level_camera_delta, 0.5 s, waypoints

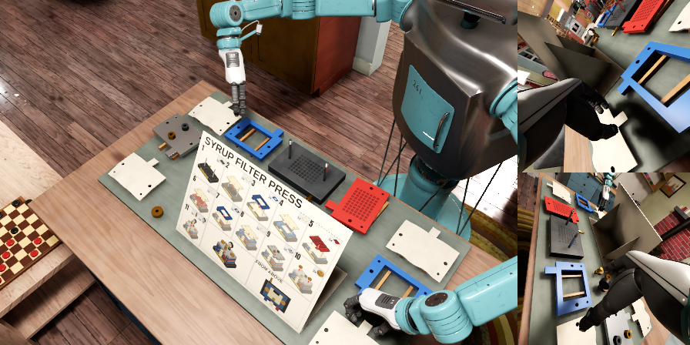R -82 846 924, 0 100 0, 7 0 -100, 96, tips 15 -12 123, 21 106 124, 4 106 125. L 203 947 319, -13 98 -12, 75 2 -66, 35, tips 15 -22 124, 21 -72 125, 4 -72 125. Base. Camera 1012, -3 79 61, 100 3 0

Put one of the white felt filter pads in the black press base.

R500500500 L512538509500501500499t500500500i500501500 B500500500
